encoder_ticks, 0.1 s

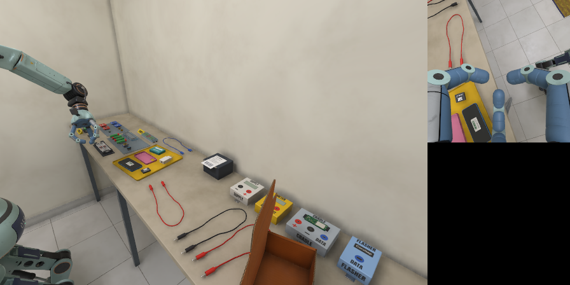R joints -25 8 113 -42 77 -87, 362 4 235, -1 -67 -74, -68 54 -49, 27, tips 0 -23 133, 18 10 133, -18 10 133. Torso joints 243. Base. Camera 338 -976 629, 52 74 -43, 82 -57 1
1760,2141,3338,1565,2926,1058,27,0,-23,133,18,10,133,-18,10,133,243,0,0,2048

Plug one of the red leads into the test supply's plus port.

1823,2178,3286,1611,2916,1070,18,0,-21,132,15,8,131,-15,8,131,243,0,0,2048
